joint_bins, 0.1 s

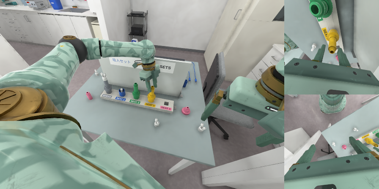R joints 125 23 -97 117 147 -99 114, 344 -48 330, 0 0 -100, -12 99 0, 110. L joints 89 55 -93 92 124 -87 -35, 498 278 147, -2 -26 -97, 100 -8 0, 40. Torso joints 361. Base. Head 39 48. Camera 120 50 576, 52 42 -74, 63 -78 0

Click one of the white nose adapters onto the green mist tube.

128 128 128 128 128 128 128 255 133 128 127 135 129 122 135 93 128 128 128 128 128 128
